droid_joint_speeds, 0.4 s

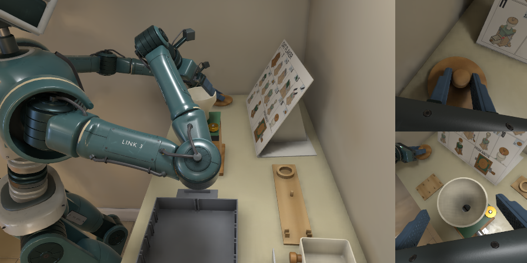R joints 67 47 -39 134 -113 102 48, 428 -157 272, 60 24 -77, 36 -93 -1, 110. L joints 73 25 -90 51 -107 23 11, 743 167 30, 73 -30 -62, -38 -92 0, 31. Torso joints 412. Base. Camera 33 -861 618, 42 74 -52, 85 -53 -8

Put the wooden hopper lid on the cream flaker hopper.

[0.00, 0.00, 0.00, 0.00, 0.00, 0.00, 0.00, 0.00, 0.00, 0.00, 0.00, -0.01, 0.02, 0.00, -0.03, 1.00, 0.000, 0.000, 0.000, 0.000]
